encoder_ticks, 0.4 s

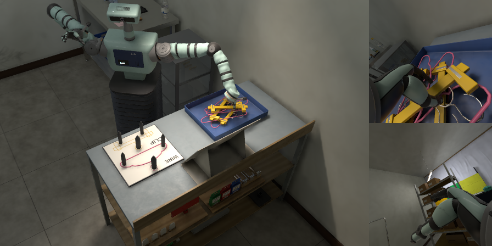R joints 25 133 24 140 -164 66 -23, 407 -178 1411, 80 60 -6, 54 -67 51, 81, tips 13 -10 103, 18 89 104, 3 90 105. L joints 72 108 -117 79 -102 93 -36, 167 699 883, 1 19 -98, 98 18 4, 24, tips 13 -14 105, 13 -64 105, 5 -37 63. Torso joints 249. Base. Camera 1881 590 2349, -71 -9 -69, -14 99 2
2338,3562,2322,3642,188,2798,1781,81,13,-10,103,18,89,104,3,90,105,2863,3276,715,2948,886,3100,1633,24,13,-14,105,13,-64,105,5,-37,63,249,0,0,2048

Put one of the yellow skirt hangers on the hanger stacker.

2339,3562,2321,3642,188,2798,1780,81,13,-10,103,18,89,104,3,90,105,2855,3269,712,2944,897,3085,1641,21,13,-17,105,13,-61,105,4,-37,62,249,0,0,2048
